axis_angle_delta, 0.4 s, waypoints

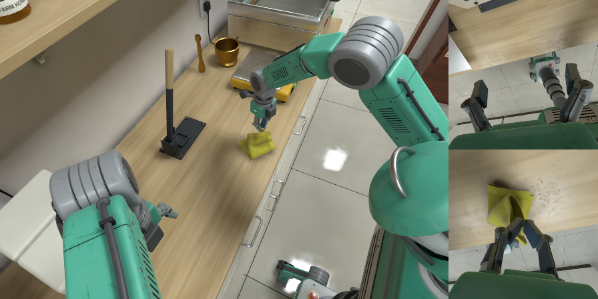R 516 -377 85, 0 0 -100, -40 -92 0, 3. L 495 189 349, 0 0 -100, 0 -100 0, 116. Base. Camera 291 241 828, 32 -50 -80, -87 -48 -4

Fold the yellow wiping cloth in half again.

right position: 0.6 -0.4 -0.4; rotation: 0.94 0.21 -0.28 2.6; gripper: 0.0
left position: 0.0 -0.1 0.0; rotation: -0.11 -0.99 -0.03 0.1
base: 0.0 -0.1 0.0
